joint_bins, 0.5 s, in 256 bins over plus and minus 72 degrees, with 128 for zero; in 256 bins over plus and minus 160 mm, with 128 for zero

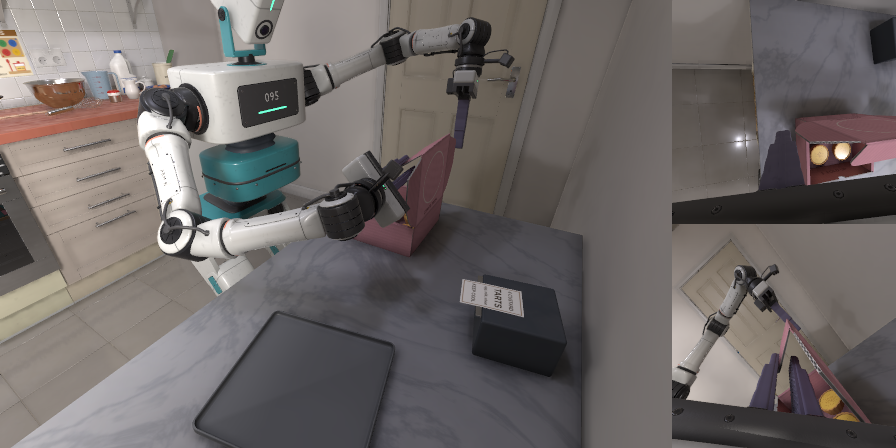R joints 50 26 -36 75 -52 70 -24, 533 1 994, -6 100 0, 68 4 -73, 17. L joints 119 43 -110 74 -60 84 -142, 560 252 986, 11 -25 -96, 16 -95 27, 0. Torso joints 261. Base. Camera 811 -627 1242, -52 70 -50, 81 59 -1

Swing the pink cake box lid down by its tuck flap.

136 139 117 139 140 119 203 33 128 128 128 128 128 128 128 0 128 128 128 128
